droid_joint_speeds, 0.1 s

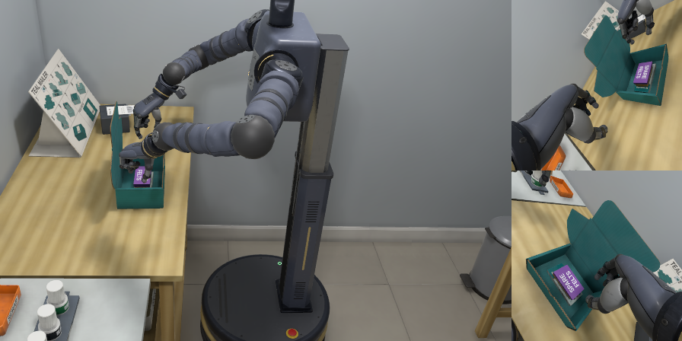R joints 49 35 -70 122 30 -79 52, 457 -47 995, 0 0 -100, 90 43 0, 22, tips 15 21 125, 15 73 125, 6 43 74, -10 40 67, -22 39 60. L joints 103 75 -127 124 61 -25 21, 459 240 1023, 12 -7 -99, -74 66 -13, 24, tips 15 -21 124, 15 -75 125, 6 -44 74, -10 -40 66, -22 -39 60. Torso joints 811. Base. Camera 287 1528 1880, -11 -83 -54, -99 8 7

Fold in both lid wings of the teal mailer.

[0.22, 0.42, 0.07, -0.05, 0.83, 0.60, -1.01, 0.79, -0.001, 0.035, -0.001, 0.000, 0.000, 0.000, 0.000, 0.000, 0.000, 0.000, 0.000, 0.000, 0.000, 0.000, 0.000, 0.07, -0.31, 0.12, -0.26, 1.63, -0.15, -1.75, 0.74, 0.000, 0.031, 0.000, 0.000, 0.000, 0.000, 0.000, 0.000, 0.000, 0.000, 0.010, 0.010, 0.000, 0.000, 0.000, -0.004, 0.000, 0.000, 0.00]
